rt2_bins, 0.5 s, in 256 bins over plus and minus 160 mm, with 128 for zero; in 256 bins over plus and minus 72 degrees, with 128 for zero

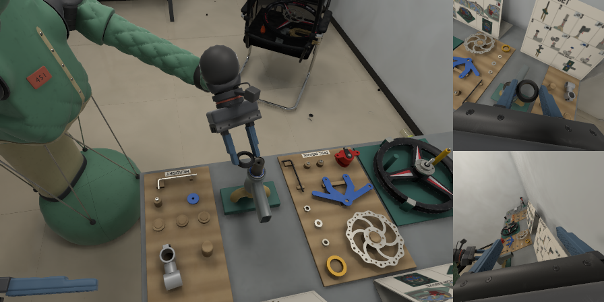R 699 -598 449, 91 33 -23, 30 -94 -16, 110. L 797 -184 238, 46 -55 -69, -77 -64 0, 45. Base. Camera 816 -568 772, -10 58 -81, 97 23 5

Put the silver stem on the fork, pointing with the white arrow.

0 128 128 128 128 128 128 0 152 144 122 128 128 127 173 128 128 128
